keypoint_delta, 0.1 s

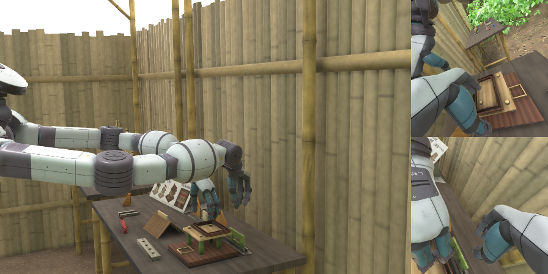R 123 478 1638, 2 100 2, 55 -3 84, 28, tips 21 34 153, 34 82 155, 9 82 155. L -23 523 1669, -2 100 2, -66 -3 75, 89, tips 22 -6 153, 33 -116 155, 9 -115 155. Base. Camera 672, 0 13 99, 100 3 0

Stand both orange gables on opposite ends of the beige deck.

R500501500498500495503500503t500499501i500501500 L495495548503501470498499520t500489500i500510500m500511500 B500500500
